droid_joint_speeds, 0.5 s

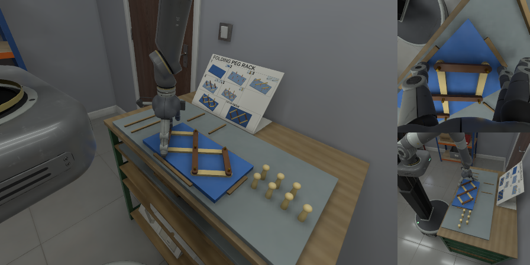R joints 8 55 27 116 -67 28 23, 500 129 60, 0 1 -100, 80 59 1, 152, tips 0 -93 176, 30 121 160, 0 91 178, -30 123 158. Torso joints 925. Base. Camera 67 -306 493, 69 46 -56, 59 -80 6

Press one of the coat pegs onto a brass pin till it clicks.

[0.06, -0.08, 0.07, 0.04, 0.06, 0.06, -0.09, 0.11, 0.000, 0.025, 0.000, 0.000, 0.001, -0.001, 0.000, -0.024, 0.000, 0.000, 0.001, -0.002, 0.000, 0.000, 0.000, 0.000]
